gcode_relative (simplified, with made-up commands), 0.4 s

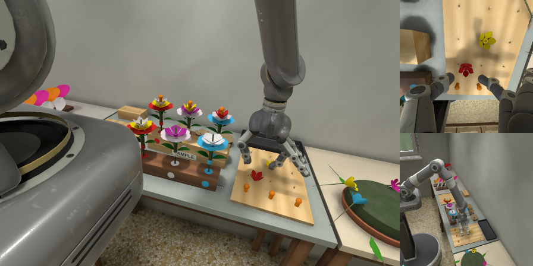R 507 -287 92, 0 -4 -100, -4 -100 3, 53, tips 0 -39 176, 30 124 157, 0 37 178, -30 124 157. Base. Camera -23 -204 451, 85 20 -49, 27 -96 8

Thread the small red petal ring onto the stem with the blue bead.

G91 G1 X-2.0 Y-0.4 Z-32.6 A0.0 B0.0 C-0.3 S53.4
